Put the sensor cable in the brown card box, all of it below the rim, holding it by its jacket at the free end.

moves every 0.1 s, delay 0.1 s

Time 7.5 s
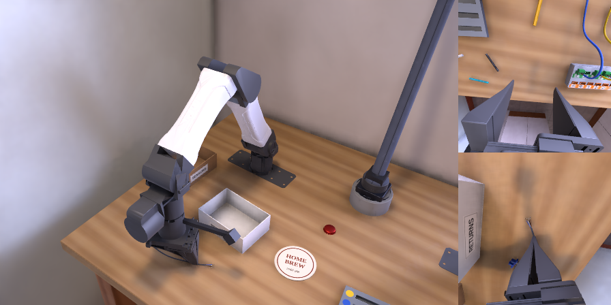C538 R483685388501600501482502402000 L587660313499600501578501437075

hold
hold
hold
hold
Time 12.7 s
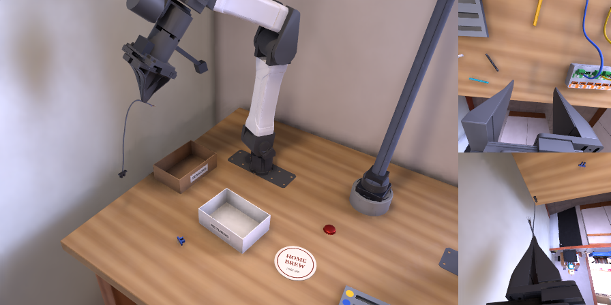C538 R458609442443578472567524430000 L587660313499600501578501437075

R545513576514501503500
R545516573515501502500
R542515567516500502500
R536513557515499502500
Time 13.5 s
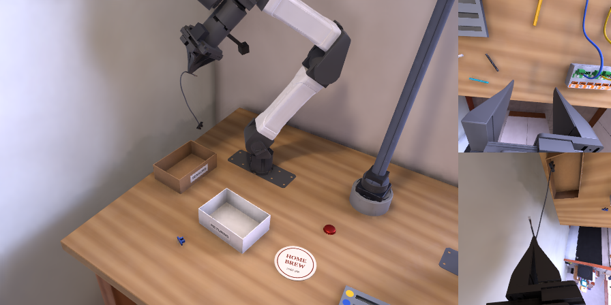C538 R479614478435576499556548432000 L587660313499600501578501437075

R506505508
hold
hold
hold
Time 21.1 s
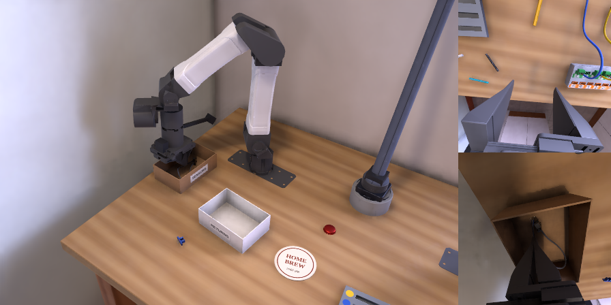C538 R472682471499600499578500437000 L587660313499600501578501437075

R507504499501500499539
R510502496
R512497494501500499518
R509489494
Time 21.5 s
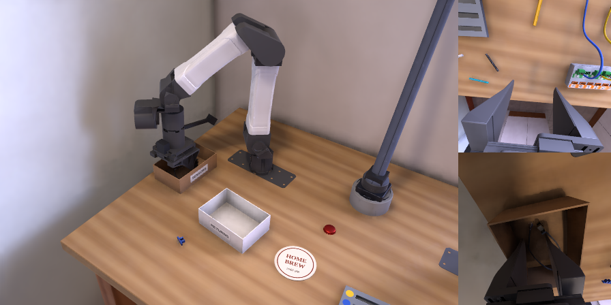C538 R473683470500600499578499438047 L587660313499600501578501437075

R507478496501500500510
R506464499501501500500
R503448500501501500519
R500435500
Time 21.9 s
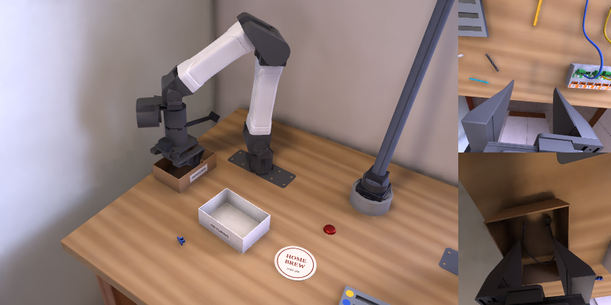C538 R474677469501600499578499438075 L587660313499600501578501437075

R501429500
R507436502
R512448503
R515466504
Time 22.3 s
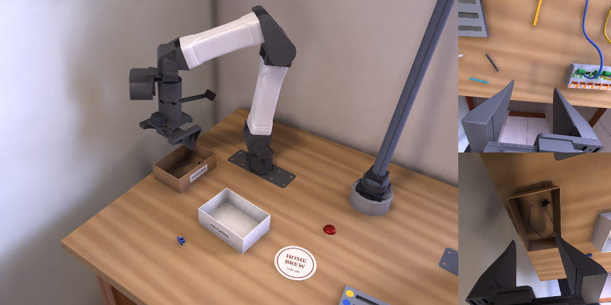C538 R471657469497600498578502438075 L587660313499600501578501437075

R515480504
hold
hold
hold
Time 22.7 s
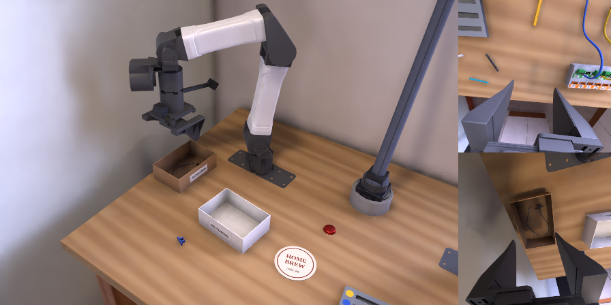C538 R475654469502600499578498438075 L587660313499600501578501437075

hold
hold
hold
hold
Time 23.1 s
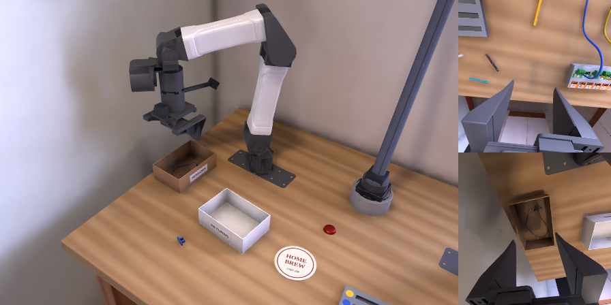C538 R475654469502600499578498438075 L587660313499600501578501437075

hold
hold
hold
hold
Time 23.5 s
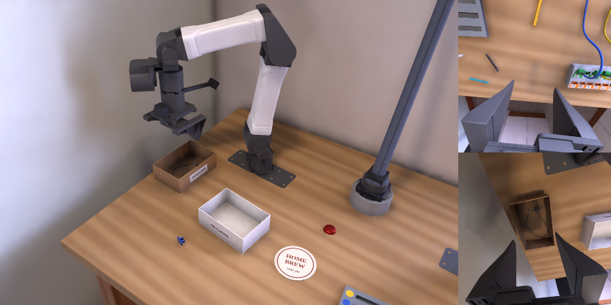C538 R475654469502600499578498438075 L587660313499600501578501437075

hold
hold
hold
hold
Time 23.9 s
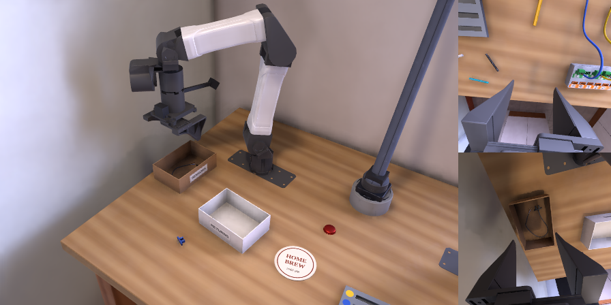C538 R475654469502600499578498438075 L587660313499600501578501437075

hold
hold
hold
hold
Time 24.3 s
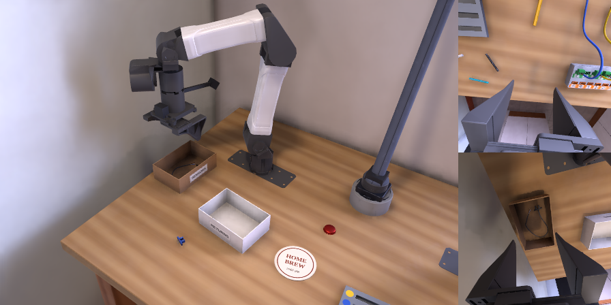C538 R475654469502600499578498438075 L587660313499600501578501437075

done
